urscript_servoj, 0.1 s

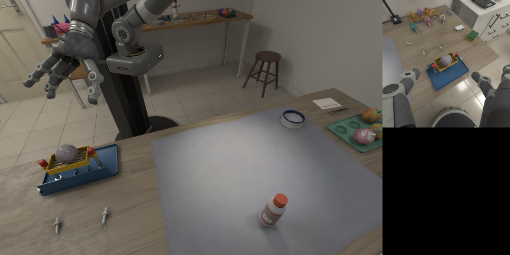R joints -13 57 -109 138 80 56 13, 193 -493 1001, 7 -70 -71, -99 -10 0, 124, tips 0 -75 176, 30 125 157, 0 73 178, -30 125 157. Torso joints 656. Base. Camera 689 -788 1273, -27 68 -68, 94 34 -3
servoj([-0.2215, 0.9892, -1.8942, 2.4053, 1.3900, 0.9780, 0.2295])
rq_move(47)
set_thumb([0.000, -0.075, 0.176])
set_index([0.030, 0.125, 0.157])
set_middle([0.000, 0.073, 0.178])
set_ring([-0.030, 0.125, 0.157])
set_torso([0.656])
set_base([0.000, 0.000, 0.0000])

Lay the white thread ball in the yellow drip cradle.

servoj([-0.2305, 0.9861, -1.9068, 2.4048, 1.3707, 0.9796, 0.2386])
rq_move(45)
set_thumb([0.000, -0.076, 0.176])
set_base([0.000, 0.000, 0.0001])
